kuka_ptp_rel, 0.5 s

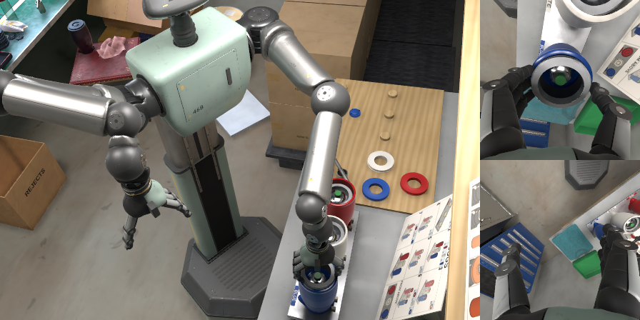R joints -2 135 22 124 -73 46 51, 383 -352 1367, -1 0 -100, 0 100 0, 126, tips 0 -75 145, 23 74 147, 0 74 147, -23 74 147. L joints 89 -5 -115 58 -68 12 22, 586 -34 1012, 0 0 -100, 70 72 0, 93, tips 0 58 145, 23 -48 147, 0 -53 146, -23 -49 147. Torso joints 924. Base. Camera 1053 -482 2300, -56 32 -76, 62 78 -12

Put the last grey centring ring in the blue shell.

L: GRIP(102.3)
L: SET_thumb({thumb_x 0.0, thumb_y 6.0, thumb_z -0.1})
L: SET_index({index_x 0.0, index_y -8.5, index_z 0.0})
L: SET_middle({middle_x 0.0, middle_y -6.9, middle_z -0.9})
L: SET_ring({ring_x 0.0, ring_y -6.6, ring_z -0.7})
